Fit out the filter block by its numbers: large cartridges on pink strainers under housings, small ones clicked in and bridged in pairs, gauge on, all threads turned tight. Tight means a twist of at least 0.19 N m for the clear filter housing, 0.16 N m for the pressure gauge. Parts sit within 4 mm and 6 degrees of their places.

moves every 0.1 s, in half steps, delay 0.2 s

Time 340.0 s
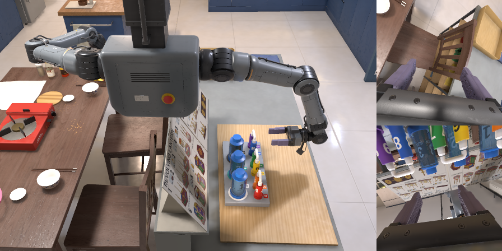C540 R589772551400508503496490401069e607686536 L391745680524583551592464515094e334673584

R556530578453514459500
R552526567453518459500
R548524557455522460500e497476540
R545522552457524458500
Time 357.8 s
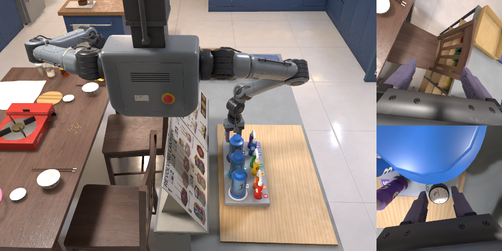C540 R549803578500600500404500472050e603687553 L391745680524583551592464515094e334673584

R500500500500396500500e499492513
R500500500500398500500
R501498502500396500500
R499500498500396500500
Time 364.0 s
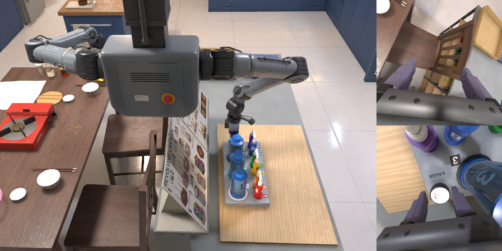C540 R549803578500600500499500400050e603686555 L391745680524583551592464515094e334673584

R500500500500396500500
R500500500500396500500
R501500497500396500500e498492511
R500500500500396500500
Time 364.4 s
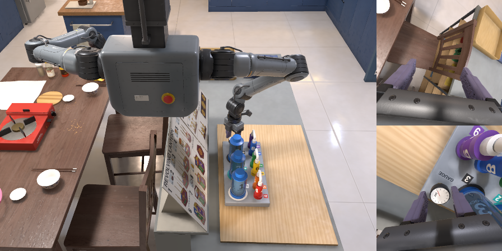C540 R549803578500600500570500429050e603685557 L391745680524583551592464515094e334673584

R499500503500396500500
R500500500500398500482
R500500500500408500500
R500500500500428500500e496494512
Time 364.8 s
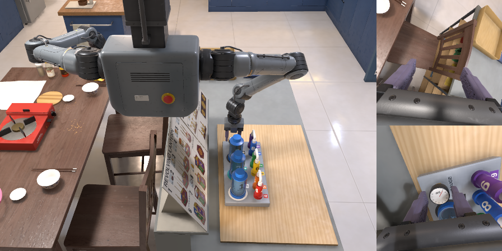C540 R548804578500600500600500499050e602683559 L391745680524583551592464515094e334673584

R500500500500488500500
R500500500500548500500
R500500500500584500500
R500500500500598500500
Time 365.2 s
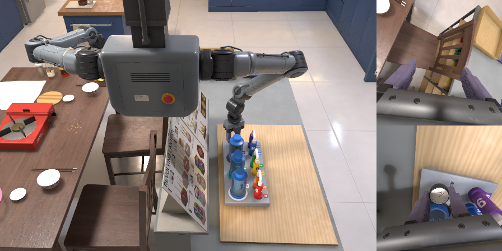C540 R549804578500600500596500528039e602683561 L391745680524583551592464515094e334673584

R500500500500604500492
R500500500500604500500e501504494
R500500500500604500500
R500500500500604500500
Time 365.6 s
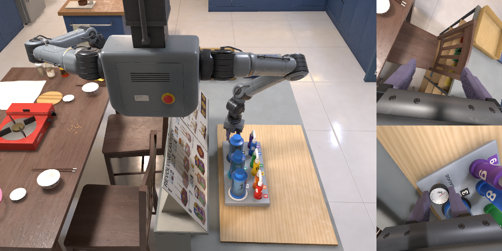C540 R549804578500600500590500456039e603684558 L391745680524583551592464515094e334673584

R498500501500604500500
R498500501500604500500e500504496
R498500501500604500500
R498500501500604500500
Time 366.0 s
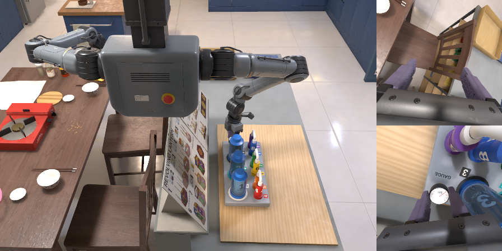C540 R549804578500600500533500405039e603686556 L391745680524583551592464515094e334673584

R498500501500604500500
R498500501500604500500e501504497
R498500501500604500500
R498500501500602500500
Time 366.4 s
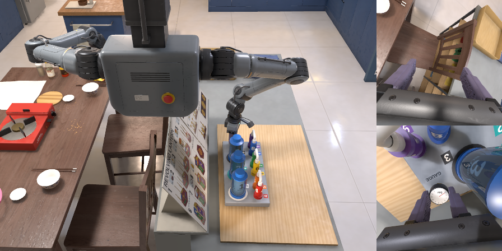C540 R549804578500600500456500410039e603687554 L391745680524583551592464515094e334673584

R499500503500604500500
R499500503501604502500
R499500503502604499500e503502493
R499500503502602499500
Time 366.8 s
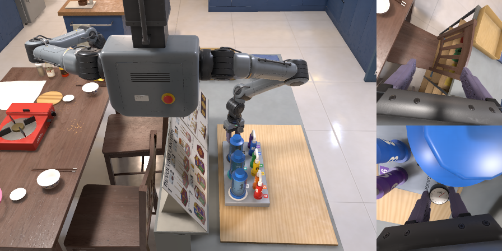C540 R549804578500600499405500468039e603688553 L391745680524583551592464515094e334673584

R499500503500592500500
R499500503500578500500
R501500502502546499500
R501500502502516499500
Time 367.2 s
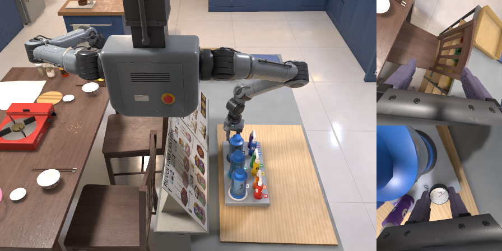C540 R549804578500600499408500538039e603689552 L391745680524583551592464515094e334673584

hold
hold
R499500503500500500511
hold
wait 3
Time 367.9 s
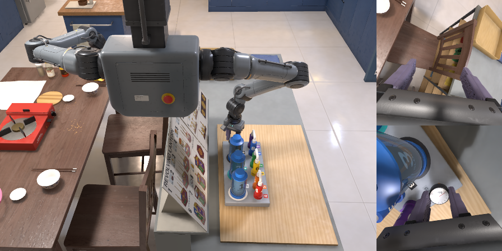C540 R549804578500600500414500551039e603689551 L391745680524583551592464515094e334673584

R500500500
R501500497500482500500e500494507
R501500497500448500500
R500500500500420500500
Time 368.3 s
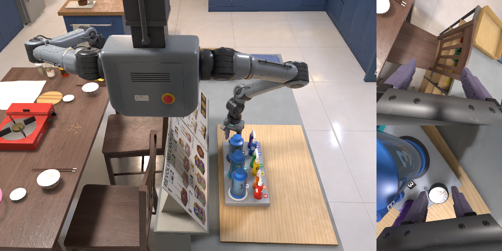C540 R548804578500600500414500551050e603689551 L391745680524583551592464515094e334673584

R500500500500402500500
R500500500500394500500
R500500500500390500500
R500500500500390500500e499492513
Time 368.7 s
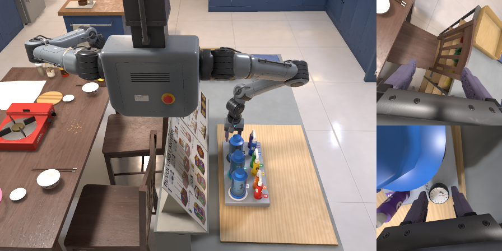C540 R549804578500600500400500498050e603688552 L391745680524583551592464515094e334673584

R500500500500390500500
R500500500500392500500
R499500498500392500500
R500500500500390500500
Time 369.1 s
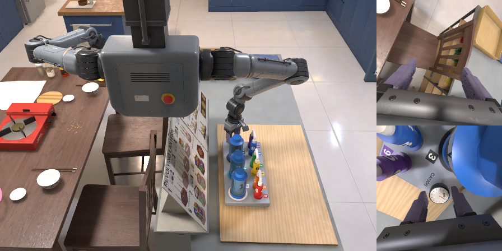C540 R549804578500600500434500425050e603687554 L391745680524583551592464515094e334673584

R501500502500390500500e497492514
R500500500500390500500
R500500500500390500500
R501500497500392500500
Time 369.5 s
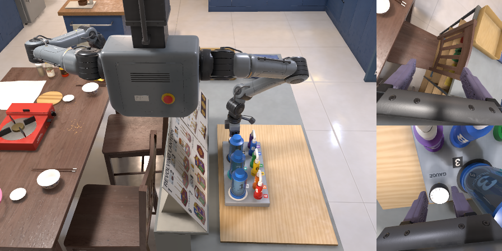C540 R549804578500600500510500401050e603686556 L391745680524583551592464515094e334673584

R500500500500392500500e498494511
R500500500500390500500
R499500503500390500500
R500500500500392500500e499490513
